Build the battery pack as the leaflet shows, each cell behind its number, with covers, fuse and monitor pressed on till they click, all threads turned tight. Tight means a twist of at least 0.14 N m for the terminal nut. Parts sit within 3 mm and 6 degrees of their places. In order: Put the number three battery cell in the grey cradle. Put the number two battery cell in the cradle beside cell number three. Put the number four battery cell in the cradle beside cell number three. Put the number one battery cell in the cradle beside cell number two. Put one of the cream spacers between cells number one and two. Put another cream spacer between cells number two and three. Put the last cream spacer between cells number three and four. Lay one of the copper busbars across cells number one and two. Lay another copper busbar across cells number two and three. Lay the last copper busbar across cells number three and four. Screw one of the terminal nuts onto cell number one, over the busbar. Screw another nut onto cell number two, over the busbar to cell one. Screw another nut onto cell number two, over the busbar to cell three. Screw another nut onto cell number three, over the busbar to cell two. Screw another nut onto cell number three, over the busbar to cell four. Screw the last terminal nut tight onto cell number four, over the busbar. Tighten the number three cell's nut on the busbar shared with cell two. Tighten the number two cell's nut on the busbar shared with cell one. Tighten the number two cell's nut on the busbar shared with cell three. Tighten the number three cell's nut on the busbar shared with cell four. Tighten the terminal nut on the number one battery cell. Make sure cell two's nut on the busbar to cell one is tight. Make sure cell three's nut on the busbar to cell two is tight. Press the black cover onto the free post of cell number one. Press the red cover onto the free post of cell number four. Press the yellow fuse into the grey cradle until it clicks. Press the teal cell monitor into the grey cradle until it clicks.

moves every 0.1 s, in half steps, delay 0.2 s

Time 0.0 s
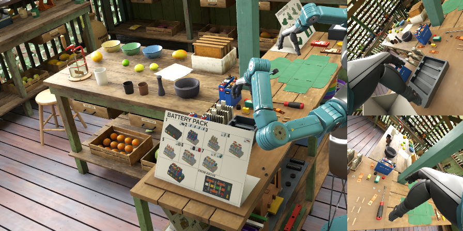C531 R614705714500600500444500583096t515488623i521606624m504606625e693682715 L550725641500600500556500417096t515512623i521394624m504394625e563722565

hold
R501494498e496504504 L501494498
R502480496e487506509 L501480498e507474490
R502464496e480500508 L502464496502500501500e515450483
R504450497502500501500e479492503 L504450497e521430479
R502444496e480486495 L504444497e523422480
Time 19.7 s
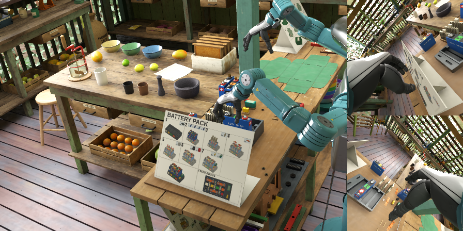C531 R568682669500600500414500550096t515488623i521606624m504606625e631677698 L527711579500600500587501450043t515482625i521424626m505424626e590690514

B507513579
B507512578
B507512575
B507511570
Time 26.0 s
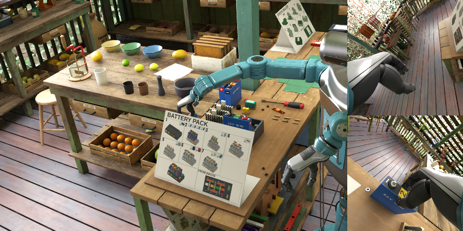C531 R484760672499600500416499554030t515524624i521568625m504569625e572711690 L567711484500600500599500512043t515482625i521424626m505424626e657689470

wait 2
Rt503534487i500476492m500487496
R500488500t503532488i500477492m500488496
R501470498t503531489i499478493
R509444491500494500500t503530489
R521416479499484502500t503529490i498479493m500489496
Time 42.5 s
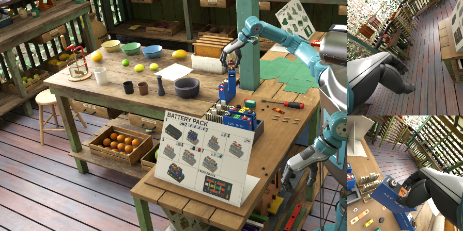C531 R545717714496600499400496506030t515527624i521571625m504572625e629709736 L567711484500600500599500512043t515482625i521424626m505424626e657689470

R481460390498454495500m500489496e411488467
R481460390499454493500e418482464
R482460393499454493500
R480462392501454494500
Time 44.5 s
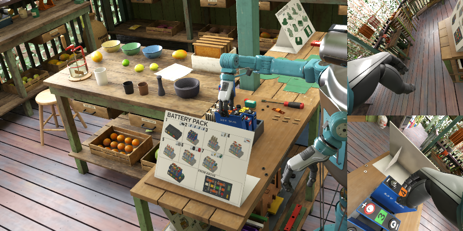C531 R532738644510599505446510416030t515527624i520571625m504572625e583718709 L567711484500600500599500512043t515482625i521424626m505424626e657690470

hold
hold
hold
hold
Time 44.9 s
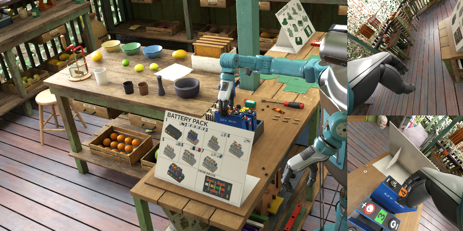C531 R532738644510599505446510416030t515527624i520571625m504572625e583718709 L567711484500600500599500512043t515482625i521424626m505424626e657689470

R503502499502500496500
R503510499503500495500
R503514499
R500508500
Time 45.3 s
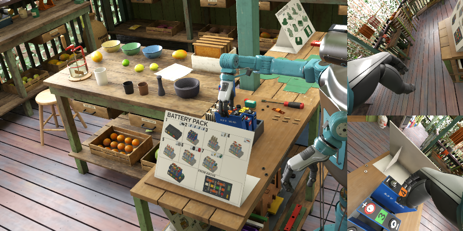C531 R532739644512599506446511416030t515527624i520571625m504572625e583718709 L567711484500600500599500512043t515482625i521424626m505424626e657689470

R496502500t502530488i500478493m500488496
R491498500500498500500
R498498495504498504500
R509500491506498510500
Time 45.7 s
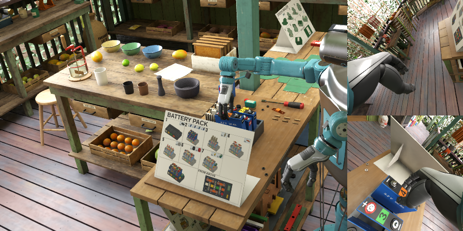C531 R532742644512599506447512416030t515526624i521571625m504572625e583719709 L567711484500600500599500512043t515482625i521424626m505424626e657689470

R513496491505500509500
R510494498500504504500
R508496506493502505500
R511500514488500507500
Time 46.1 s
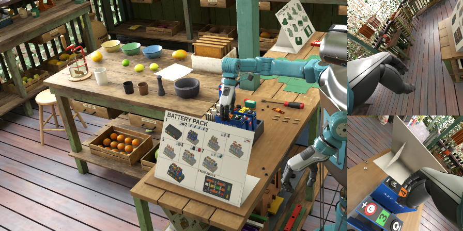C531 R533743643508599509446512416030t515526624i521571625m503572625e583720709 L567711484500600500599500512043t515482625i521424626m505424626e657689470

R513506518487500509500
R514506516488500507500
R509502509
R505494503497500501500
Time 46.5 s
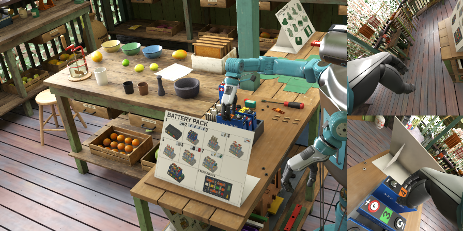C531 R534745645502600501445502416030t515526624i521571625m503572625e588722715 L567711484500600500599500512043t515482625i521424626m505424626e657690470

R502492501
hold
hold
hold
R501504498
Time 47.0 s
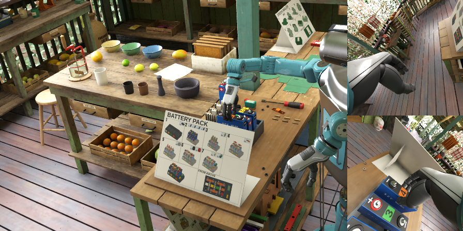C531 R535746646501600499445500416030t515526624i521571625m503572625e591723717 L567711484500600500599500512043t515482625i521424626m505424626e657690470

R501518498
R503524499
R502520501
R502514501
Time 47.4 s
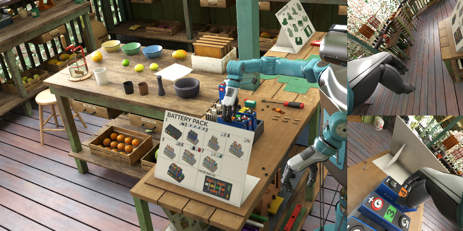C531 R535749646502600499445500416030t515526624i521571625m503572625e592724717 L567711484500600500599500512043t515482625i521424626m505424626e657689470

R503510499
R503502499
hold
hold
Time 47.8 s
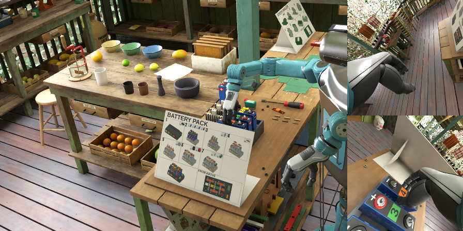C531 R535754646502600499445500416030t515526624i521571625m503572625e593725718 L567711484500600500599500512043t515482625i521424626m505424626e657689470

R501500498t501516495i500489497m501494498
Rt501500500i500499500m500499500
Rt500499500i500501500m500501500
Rt500499500i500502500m500502500
R502500501t500499500i500502500m500503500
Rt500499500i500503500m500503500
Rt500493500i500505500m500504500
Ri500503500m500502500
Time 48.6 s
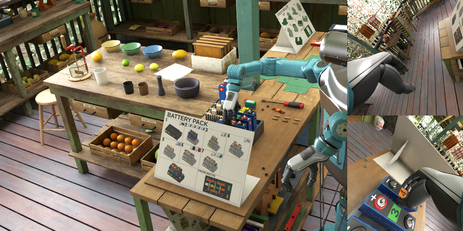C531 R535753646501600499445500416036t515523624i521573625m504574625e593725718 L567711484500600500599500512043t515482625i521424626m505424626e657689470

Rt500492500i500499500m500499500
Ri500498500
hold
Rt501496500
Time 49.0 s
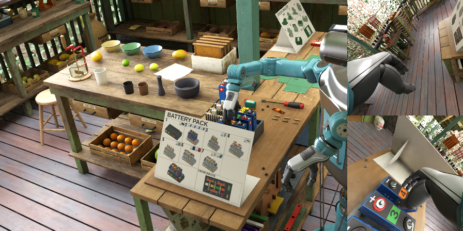C531 R535753646502600499445500416043t515519624i521577625m504576625e593725718 L567711484500600500599500512043t515482625i521424626m505424626e657689470

R501488503
R501468503
R502444514499506502500t500496501
R503428535499514502500t500498501
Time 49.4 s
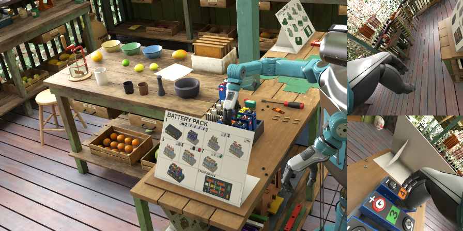C531 R535752646502600499445500416042t515518624i521575625m504575625e592725718 L567711484500600500599500512043t515482625i521424626m505424626e657690470

R505430567500526500500t500502500
R506448601500538500500t500503500e557464546
R506474623500548500500t500503500
R508492631500550500500
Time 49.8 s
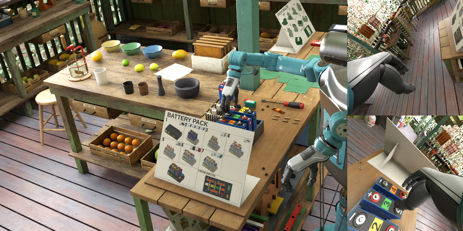C531 R536739656501600499435500424044t515516624i521575625m504575625e595720720 L567711484500600500599500512043t515482625i521424626m505424626e657689470

R508504631501550498500
R507508631503552499500
R508510633503552499500
R508510633502552501500
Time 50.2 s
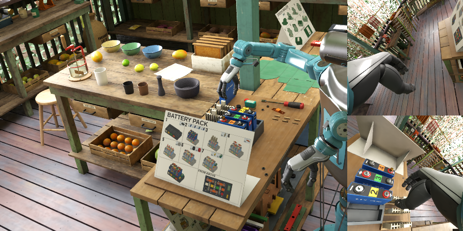C531 R537737683501600498412500452042t516518625i521575625m504575625e612715731 L567711484500600500599500512043t515482625i521424626m505424626e657689470

R508510633502550501500
R508512631500550500500
R507510631500552500500
R507510631502552501500
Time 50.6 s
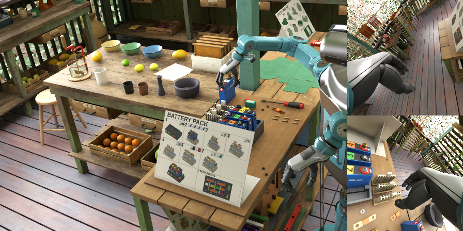C531 R539739710500600499401500487042t516518625i521575625m504575625e627710736 L567711484500600500599500512043t515482625i521424626m505424626e657689470

R508510631503552499500
R508510631503550499500
R507514626502548501500
R506520619502546501500
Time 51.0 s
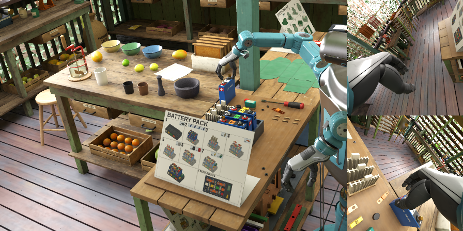C531 R540741737500600499403500524042t516518625i521575625m504575625e635707737 L567711484500600500599500512043t515482625i521424626m505424626e657689470

R505528594503538499500
R503538557503524499500
R501534525
R500518509
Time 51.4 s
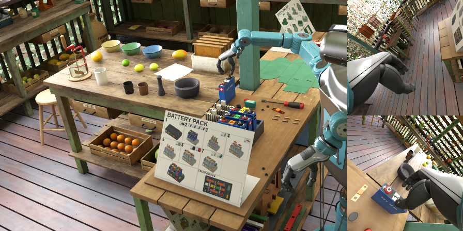C531 R542746760500600500414500551042t516518625i521575625m504575625e634707737 L567711484500600500599500512043t515482625i521424626m505424626e657689470

R500504500500500500500
R499500497
hold
R498500499
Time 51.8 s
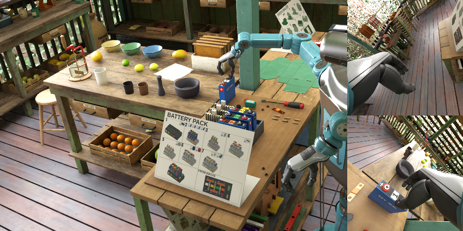C531 R542749762500600500415500553042t516518625i521575625m504575625e634708737 L567711484500600500599500512043t515482625i521424626m505424626e657689470

hold
R498508499t500495500i500506500m501506500
R496522500500502500500t500494500
R494534499
R496538500m500502500
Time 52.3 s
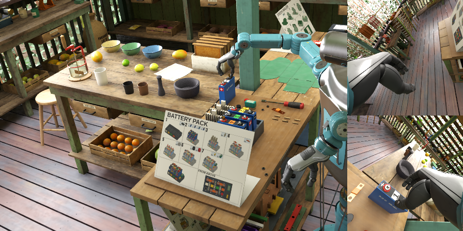C531 R541750761500600500415500553047t515516625i521578625m504578625e634708737 L567711484500600500599500512043t515482625i521424626m505424626e657689470

R498536499
R500530500
R500522500
hold
